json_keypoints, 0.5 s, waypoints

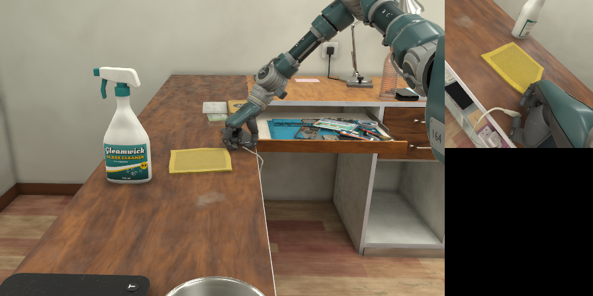R 437 -444 337, -4 11 -99, 94 33 -1, 11, tips 18 28 107, 18 65 107, 6 44 71, -10 41 63, -22 39 57. Camera 461 655 759, 3 -94 -35, -100 -3 0
{"arm": {"points": [442.7, -456.7, 456.5, 422.7, -448.9, 337.4, 452.1, -438.4, 337.3], "thumb": [17.9, 28.5, 106.6], "index": [17.8, 65.2, 107.5], "middle": [6.5, 44.0, 71.5], "ring": [-9.8, 41.4, 62.9], "little": [-21.7, 39.2, 56.9]}}

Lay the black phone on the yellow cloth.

{"arm": {"points": [436.4, -460.5, 494.1, 417.7, -473.1, 374.4, 457.2, -459.2, 374.1], "thumb": [16.5, 22.9, 106.5], "index": [16.6, 72.4, 108.0], "middle": [6.5, 43.9, 74.3], "ring": [-9.7, 40.2, 65.4], "little": [-21.5, 39.2, 58.8]}}
